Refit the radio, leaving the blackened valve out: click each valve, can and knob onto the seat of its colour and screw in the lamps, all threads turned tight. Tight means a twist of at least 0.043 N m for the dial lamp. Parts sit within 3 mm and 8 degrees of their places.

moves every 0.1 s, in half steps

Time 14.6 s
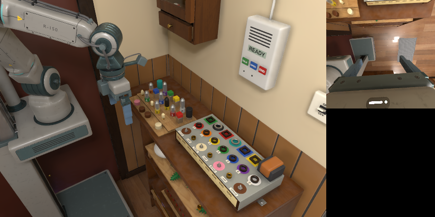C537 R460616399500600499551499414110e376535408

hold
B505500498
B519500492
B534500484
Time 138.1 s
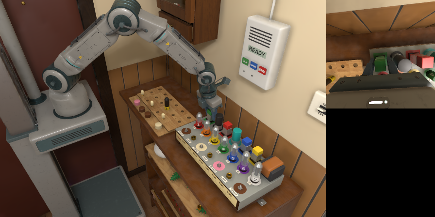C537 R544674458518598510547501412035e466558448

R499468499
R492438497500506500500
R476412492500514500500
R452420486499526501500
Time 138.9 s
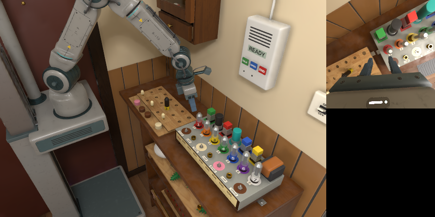C537 R520659458520598502508500400045e447539457

R390538557500548500500
R392540563501548501500
R395542566501548501500
R396544567499548501500
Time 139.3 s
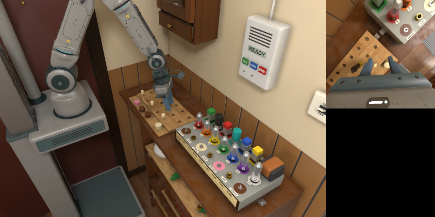C537 R496667471520598494472500404045e439534473

R396546567499546501500
R399550568500546500500
R404558564501548501500
R423558552501542501500
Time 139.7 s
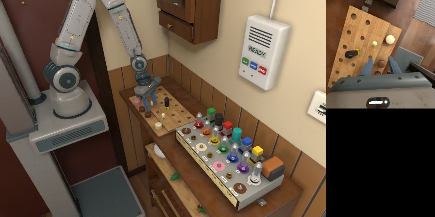C537 R475679484516598487441499419045e435537495

R452550533500532500500
R477534516500520500500
R491516505
R499504501501502501500
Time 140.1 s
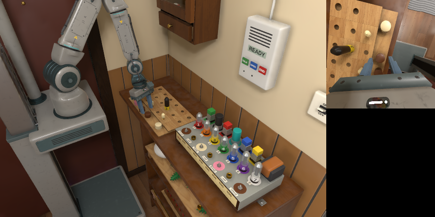C537 R470685488515598485431499427045e437543504

hold
hold
R501514501
R501528501
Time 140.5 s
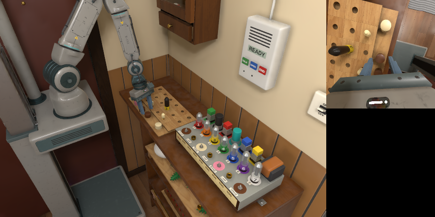C537 R470687488514598485431499428045e439543504

R501530501
R500522500
R500512500
hold
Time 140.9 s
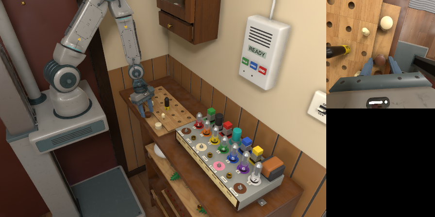C537 R470691488514598485431499428045e444547505

hold
R500500500500500500460
R500500500500500500460
R500500500500500500470
hold
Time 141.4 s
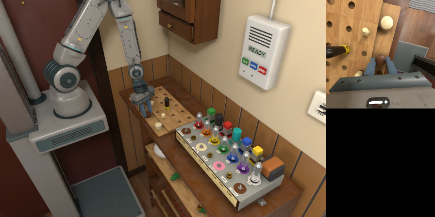C537 R471691488514598485431499428030e444547505

hold
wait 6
R502478496
R508456488
R529444457
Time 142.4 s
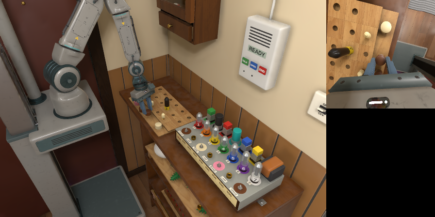C537 R472685486514598486431499427030e440544503

R550444427
R567454404
R573464396
R574474392
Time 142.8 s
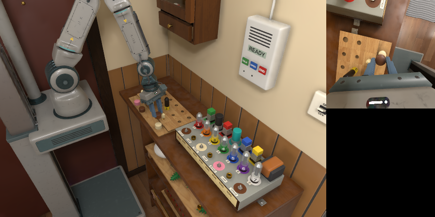C537 R486676465514598486431499428030e441538487

R574480392
R574482392
R576482393
R576484393e532518425
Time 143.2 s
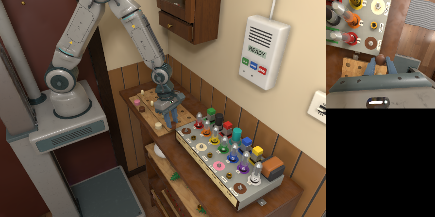C537 R501672445514598486431499428030e448540470

R574484392e530522426
R574484392
R574484392
R576484393
